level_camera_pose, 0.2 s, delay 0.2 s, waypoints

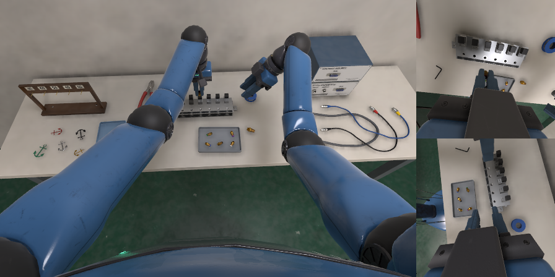R 136 619 564, -57 82 -3, -4 0 100, 30. L -34 646 586, 3 100 0, 100 -3 4, 9. Camera 791, 0 86 50, 100 0 0
R534655391443582497496500600030 L492661396503600500600497504009

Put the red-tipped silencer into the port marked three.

L492661397499600500600501504000
